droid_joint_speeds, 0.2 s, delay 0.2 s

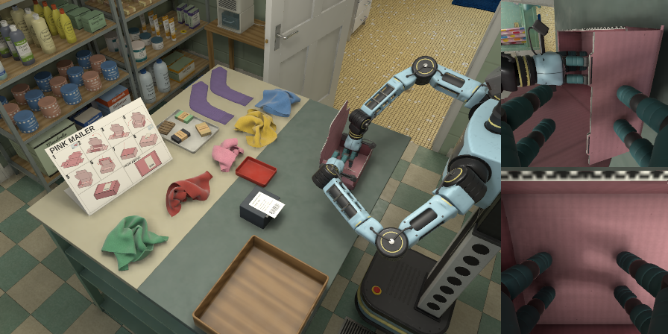R joints 101 10 -127 83 -72 58 151, 480 -34 17, 0 0 -100, -5 100 0, 58, tips 19 -37 131, 19 37 131, -19 37 131, -19 -37 131. L joints 32 54 -34 99 -65 70 114, 472 147 139, 4 -86 -50, -3 50 -86, 57, tips 19 37 131, 19 -37 131, -19 -37 131, -19 37 131. Torso joints 724. Base. Camera 211 1220 1233, 36 -58 -73, -84 -54 1

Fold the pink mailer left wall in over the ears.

[0.00, 0.00, 0.00, 0.00, 0.00, 0.00, -0.01, 0.41, 0.000, 0.000, 0.000, 0.000, 0.000, 0.000, 0.000, 0.000, 0.000, 0.000, 0.000, 0.000, 0.09, 0.32, 0.09, -0.07, 0.08, 0.32, -0.07, 0.49, 0.000, 0.000, 0.005, 0.000, 0.000, 0.000, 0.000, 0.000, 0.000, 0.000, 0.001, 0.005, 0.000, 0.000, 0.000, 0.00]
